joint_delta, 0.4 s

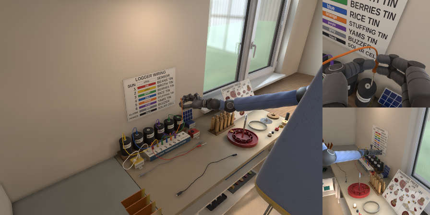R joints 47 45 -73 94 14 -20 138, 1001 -170 276, 91 39 -18, 42 -88 23, 1, tips 0 -14 159, 15 10 159, -15 11 161. Torso joints 907. Base. Camera -91 650 937, 76 -45 -46, -52 -85 -3

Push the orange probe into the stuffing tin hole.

R486457529422524598594499t500519487i500487492m500483490 B500500500
